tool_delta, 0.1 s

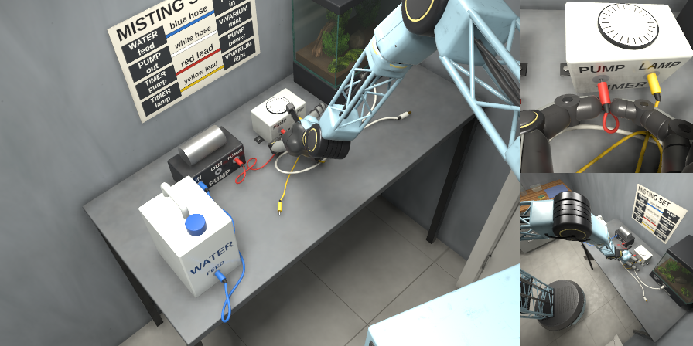R -5 1066 996, -34 64 69, 87 -7 49, 9, tips 0 -18 158, 30 125 157, 0 14 160, -30 125 156. Camera 1106, -6 78 63, 100 8 0

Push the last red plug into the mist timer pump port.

R500500500500500500496t500499500i500500500m500496500r500499500
